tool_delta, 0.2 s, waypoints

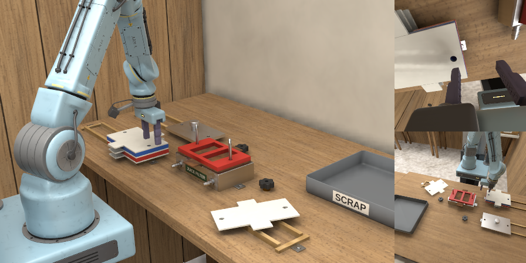R -170 546 1463, 1 100 0, 57 -1 -82, 53. Base. Camera 634, -2 35 94, 100 5 0

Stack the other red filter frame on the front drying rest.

R526543496500500500500
